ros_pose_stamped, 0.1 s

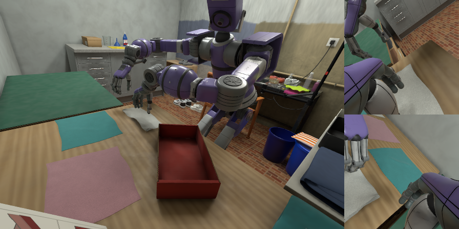R 516 -275 92, -1 0 -100, 89 46 -1, 57, tips 15 11 125, 21 83 125, 4 83 126, -13 83 122. L 484 -84 57, 0 0 -100, -8 100 0, 61, tips 15 -9 125, 21 -85 125, 4 -85 125, -13 -85 122. Base. Camera 811 562 406, -55 -70 -46, -81 58 8
right_pose: {position: {x: 0.5160, y: -0.2751, z: 0.0922}, orientation: {x: -0.518, y: -0.855, z: 0.003, w: 0.001}}
right_gripper: {position: 0.0568}
right_thumb: {thumb_x: 0.0150, thumb_y: 0.0109, thumb_z: 0.1246}
right_index: {index_x: 0.0210, index_y: 0.0826, index_z: 0.1254}
right_middle: {middle_x: 0.0042, middle_y: 0.0828, middle_z: 0.1257}
right_ring: {ring_x: -0.0128, ring_y: 0.0828, ring_z: 0.1217}
left_pose: {position: {x: 0.4840, y: -0.0844, z: 0.0568}, orientation: {x: 0.039, y: -0.999, z: 0.001, w: 0.002}}
left_gripper: {position: 0.0607}
left_thumb: {thumb_x: 0.0151, thumb_y: -0.0090, thumb_z: 0.1245}
left_index: {index_x: 0.0206, index_y: -0.0848, index_z: 0.1250}
left_middle: {middle_x: 0.0038, middle_y: -0.0847, middle_z: 0.1254}
left_ring: {ring_x: -0.0128, ring_y: -0.0851, ring_z: 0.1216}
base: {forward: 0.0000, left: 0.0000, turn_left: 0.000}

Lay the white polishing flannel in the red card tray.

right_pose: {position: {x: 0.5159, y: -0.2750, z: 0.0922}, orientation: {x: -0.518, y: -0.855, z: 0.003, w: 0.001}}
right_gripper: {position: 0.0566}
right_thumb: {thumb_x: 0.0150, thumb_y: 0.0110, thumb_z: 0.1246}
right_index: {index_x: 0.0209, index_y: 0.0825, index_z: 0.1254}
right_middle: {middle_x: 0.0042, middle_y: 0.0834, middle_z: 0.1255}
right_ring: {ring_x: -0.0129, ring_y: 0.0832, ring_z: 0.1220}
left_pose: {position: {x: 0.4939, y: -0.0870, z: 0.0397}, orientation: {x: 0.036, y: -0.999, z: 0.001, w: 0.001}}
left_gripper: {position: 0.0606}
left_thumb: {thumb_x: 0.0153, thumb_y: -0.0091, thumb_z: 0.1239}
left_index: {index_x: 0.0205, index_y: -0.0846, index_z: 0.1250}
left_middle: {middle_x: 0.0044, middle_y: -0.0849, middle_z: 0.1252}
left_ring: {ring_x: -0.0128, ring_y: -0.0856, ring_z: 0.1216}
base: {forward: 0.0001, left: 0.0001, turn_left: 0.000}
